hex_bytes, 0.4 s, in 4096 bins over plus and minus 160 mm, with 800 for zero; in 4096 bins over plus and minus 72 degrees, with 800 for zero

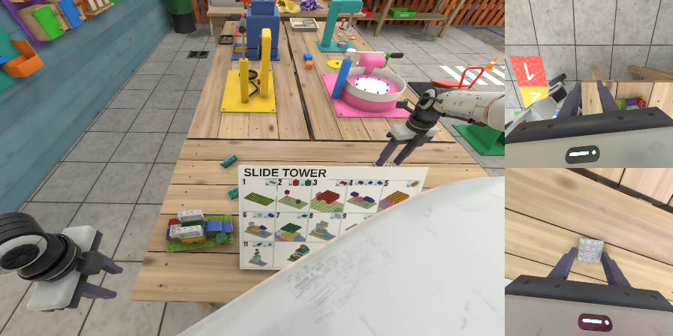R 508 569 502, 0 100 0, 99 0 16, 63. L -325 532 98, 0 100 0, -13 0 99, 40. Base. Head -29 50. Camera 609, 0 77 64, 100 0 0

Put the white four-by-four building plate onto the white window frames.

80380182A8047FB809822800800800800800800B0D800800800800800
